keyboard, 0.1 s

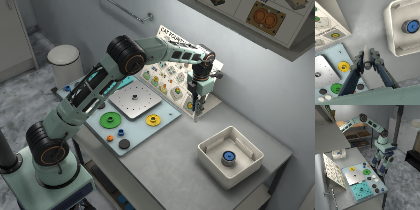R 160 1029 970, 0 100 0, 57 0 -82, 18. Base. Camera 1205, -1 72 69, 100 1 0

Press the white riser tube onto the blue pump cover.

> d14 r4 s17 x9
